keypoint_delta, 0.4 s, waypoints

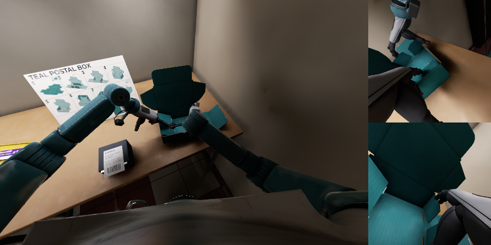R 46 506 375, 3 99 16, 18 -16 97, 96, tips 15 -33 110, 21 126 111, 4 126 111. L -171 501 333, -20 98 -6, -94 -21 -28, 93, tips 15 12 123, 23 -138 104, 6 -53 81. Base. Head -6 54. Camera 1416, 0 81 59, 100 0 0

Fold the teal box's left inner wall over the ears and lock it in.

R500500500t500500499i500499499m500500500 L514499505505506503516497504t500503499i499504503m500502499
